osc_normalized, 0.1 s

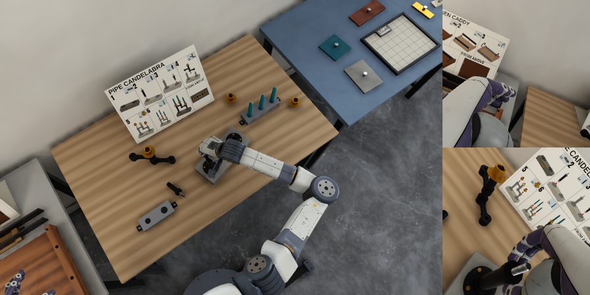R 531 -349 172, -1 0 -100, 96 30 -1, 25, tips 13 26 124, 23 67 125, 6 65 124, -10 40 59, -21 40 53. L 458 341 350, 39 -76 -52, -89 -45 0, 96, tips 15 12 123, 21 -106 124, 4 -106 125, -13 -107 122, -28 -104 102. Base. Camera 138 -144 1435, 30 -20 -93, -59 -81 -2

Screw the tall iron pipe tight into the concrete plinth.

[0.003, -0.004, -0.002, -0.004, 0.000, -0.308, 0.78, 0.000, -0.014, 0.007, 0.000, 0.006, 0.004, 0.000, 0.006, 0.003, 0.000, 0.000, 0.000, 0.000, 0.000, 0.000, 0.000, 0.000, 0.000, 0.000, 0.000, 0.000, -1.00, 0.000, 0.000, 0.000, 0.000, 0.000, 0.000, 0.000, 0.000, 0.000, 0.000, 0.000, 0.000, 0.000, 0.000, 0.000, 0.000, 0.000, 0.000]
